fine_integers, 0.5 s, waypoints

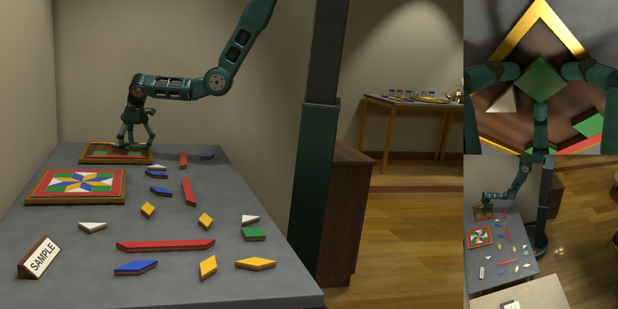R 524 6 16, 1 -1 -100, -65 76 -1, 54, tips 0 -35 146, 30 18 145, -31 18 145. Base. Camera -149 1350 419, 22 -94 -27, -97 -24 7
52426,621,1627,-10878,29440,-133,5412,0,-3518,14552,3037,1753,14539,-3103,1792,14536,0,0,0

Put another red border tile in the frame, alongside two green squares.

52438,626,4761,-10882,29450,-125,5867,0,-3809,14546,3283,1922,14502,-3198,1888,14545,62,0,-6
